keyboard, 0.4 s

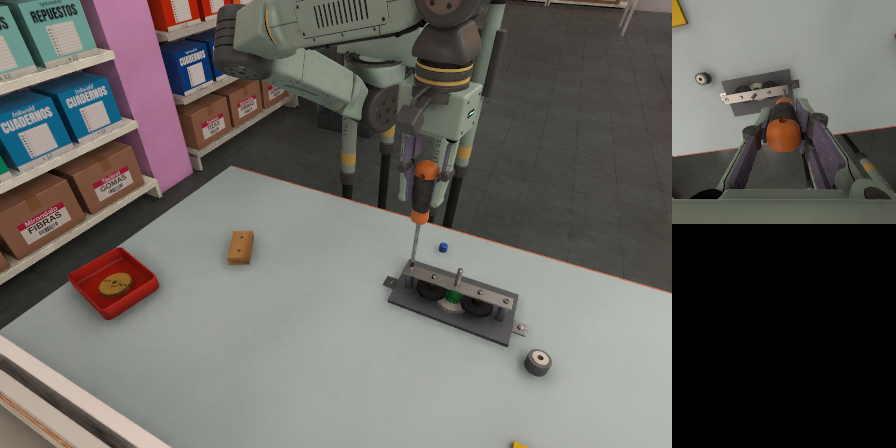R 123 307 461, 0 100 0, -80 0 61, 29. Base. Camera 520, 0 63 78, 100 0 0

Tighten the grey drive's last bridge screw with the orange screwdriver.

> a2 w1 e50 x29
